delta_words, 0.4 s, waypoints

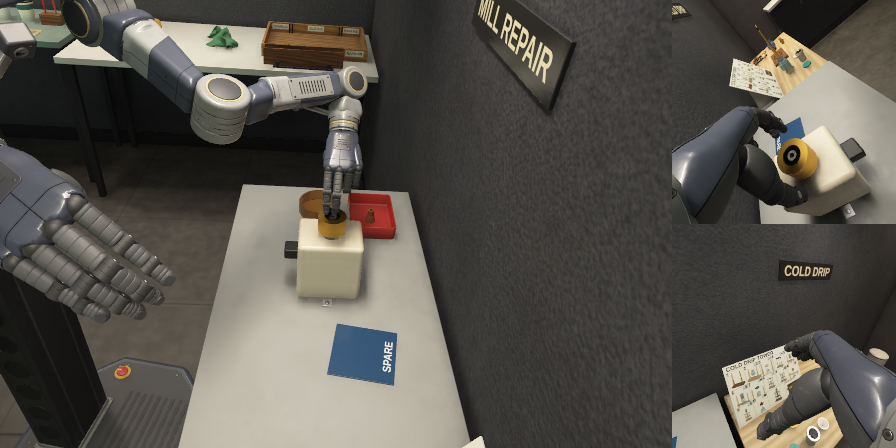R -158 298 330, 60 78 16, 58 -28 -77, 96, tips 15 -12 123, 21 106 124, 4 106 125, -13 107 122, -28 104 102. L 29 572 851, -2 99 -13, 0 13 99, 79, tips 15 0 124, 23 -94 125, 6 -94 126, -10 -40 65, -22 -39 58. Base. Camera 800, 4 60 80, 100 -7 0

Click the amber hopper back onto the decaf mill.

R right 0 tipaway 0 L left 10 down 3 away 31 tipnear 9 ccw 24 tipleft 3 open 1t499501501i500500500m500500500r500500500l500500502 B500500500
